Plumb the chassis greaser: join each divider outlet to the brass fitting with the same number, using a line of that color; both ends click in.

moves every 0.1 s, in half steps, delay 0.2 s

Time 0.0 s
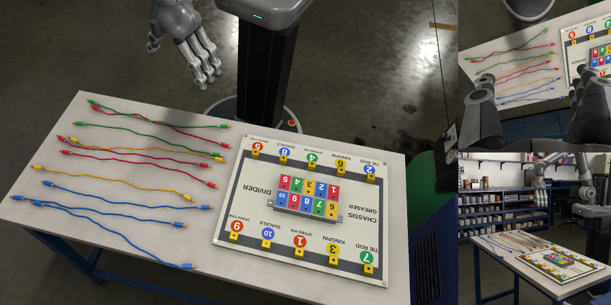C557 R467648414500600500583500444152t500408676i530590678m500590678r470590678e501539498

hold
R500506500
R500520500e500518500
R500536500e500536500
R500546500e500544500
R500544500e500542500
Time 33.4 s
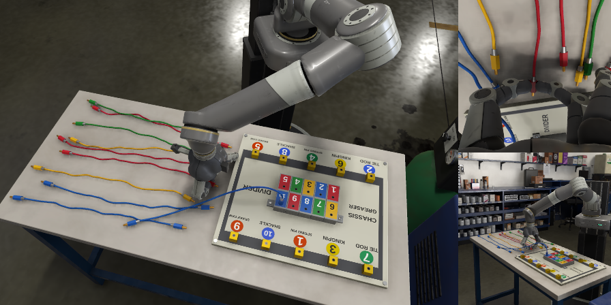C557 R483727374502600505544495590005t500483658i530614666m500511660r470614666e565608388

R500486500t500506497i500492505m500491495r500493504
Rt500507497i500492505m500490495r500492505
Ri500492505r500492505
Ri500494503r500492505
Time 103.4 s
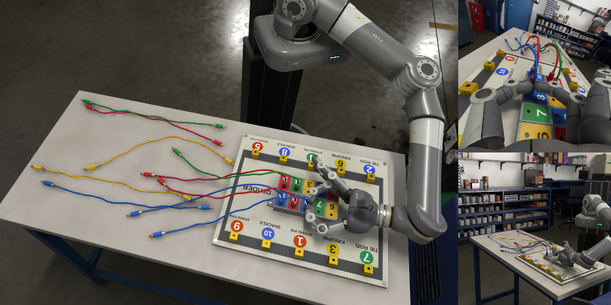C557 R550714350406520529524478594001t500484658i530616664m500508660r470618662e627671423

R498526502
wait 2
R501522506
R501520506
R503522508
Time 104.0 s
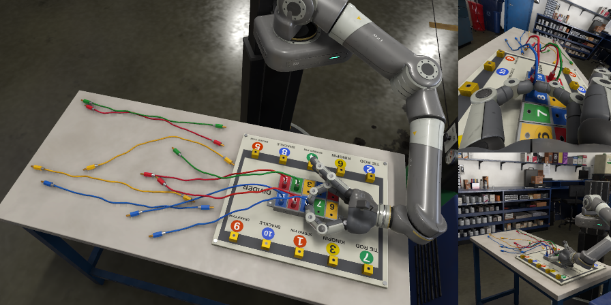C557 R550714350407521529524477594001t500484658i530615665m500509660r470618663e627671423

R503526508
hold
R500526504
hold
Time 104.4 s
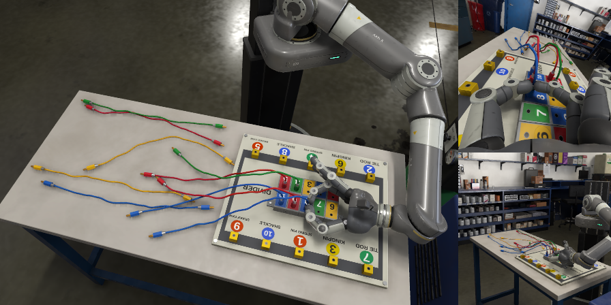C557 R550714350407521529524478594001t500484658i530615665m500509660r470618663e627671423

hold
Ri500505496r500499501
R500522504t500500499i500508493m500498499r500501499
R502518504t500496500i500509493m500506500r500505496
R506512503t500493500i500509492m500512500r500507494
R518500500t500492501i500505496m500513501r500506495
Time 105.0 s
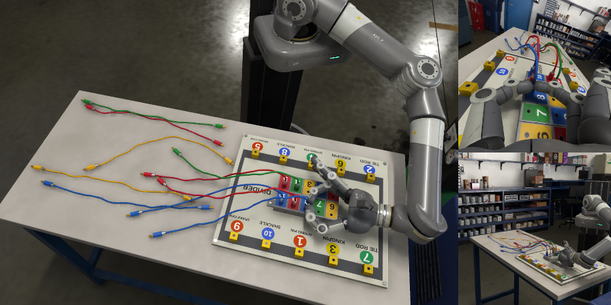C557 R550714350407521529525477594003t500484657i530618663m500510659r470619662e627671423

R528488495t500491501i500503497
R525464493t500493501m500504500
R514442495t500498500m500501500
R492430501
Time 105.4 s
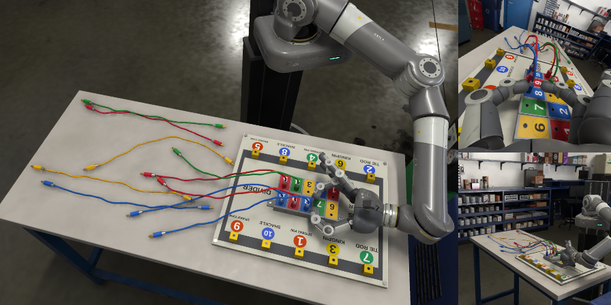C557 R555709349407522530524476594024t500475658i530624657m500522660r470624657e628668423

R466424505t500502500
R439430510
R415442513
R395458517497504492500
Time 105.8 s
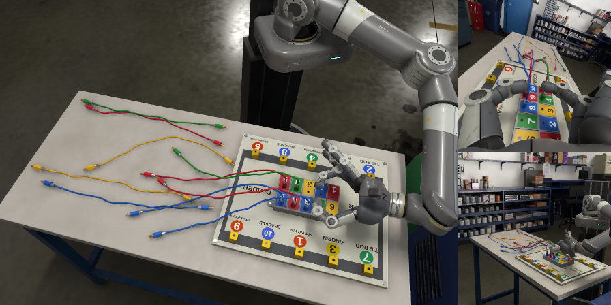C557 R545693351407522530525476594023t500476658i530625657m500522660r470624657e631660425

R383470520492506481500
R373476521485508467500
R372482523482512458500
R371486521479512450500
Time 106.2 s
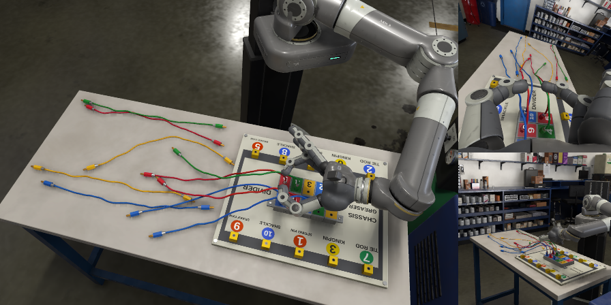C557 R523687355413537532525477594022t500476658i530625657m500522660r470624657e628649419

R373490521476512446500e421374432
R378494522474512446500e399378432
R381496520474510446500
R391500517477510450500
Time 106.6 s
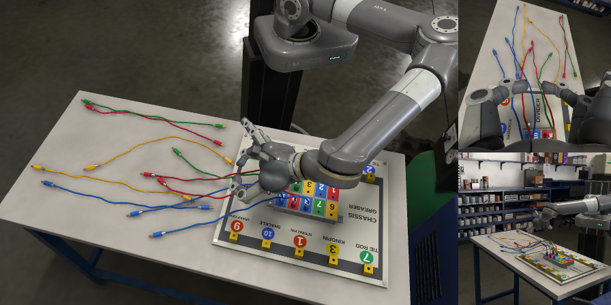C557 R496686360438572531527483595022t500476658i530625657m500522660r470624657e611623404

R401504518479508456500
R411506517480506460500
R417510514480506464500
R421520514483506468500
